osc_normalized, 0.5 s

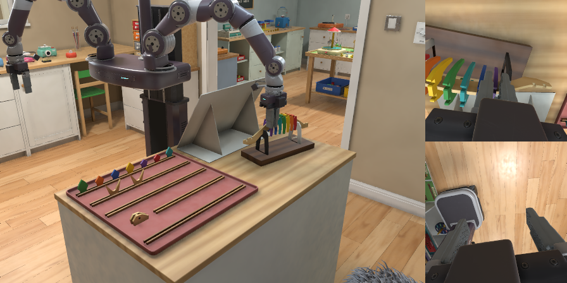R 321 -432 198, 0 0 -100, 0 -100 0, 94. L -67 640 143, 0 0 -100, 95 -31 0, 14. Base. Camera 1178 1270 650, -74 -54 -39, -59 81 0

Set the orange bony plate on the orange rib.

[0.000, 0.000, 0.000, 0.000, 0.000, 0.000, -1.00, 0.012, -0.003, 0.131, 0.000, 0.000, 0.000, 0.71, 0.000, 0.000, 0.000]
